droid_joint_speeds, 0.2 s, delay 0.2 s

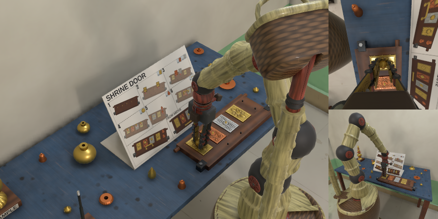R joints 28 -13 37 118 1 38 -105, 355 -167 54, 0 1 -100, 97 -23 0, 24. Torso joints 94. Base. Camera -198 1003 1422, 38 -62 -69, -85 -52 1

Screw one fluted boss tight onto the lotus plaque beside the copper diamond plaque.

[0.00, 0.00, -0.01, 0.01, 0.00, -0.01, 2.01, 0.89, 0.000, 0.000, 0.000, 0.00]
